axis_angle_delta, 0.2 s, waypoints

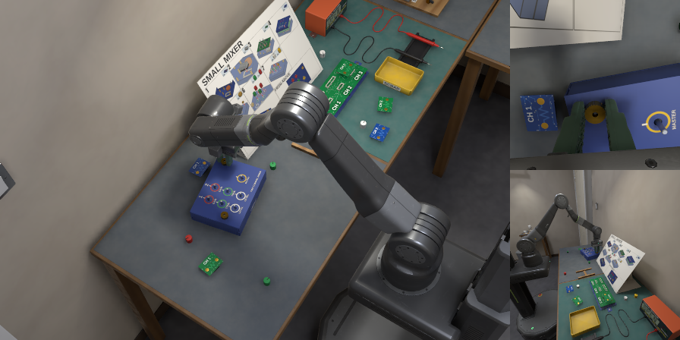R 653 -7 68, 0 0 -100, -99 -11 1, 20. Base. Camera -75 752 1652, 34 -41 -85, -83 -56 -6

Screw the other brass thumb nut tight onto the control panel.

position: 0.1 0.2 -0.1; rotation: 0.00 -0.01 -1.00 30.4; gripper: 1.4
base: 0.0 0.0 0.0
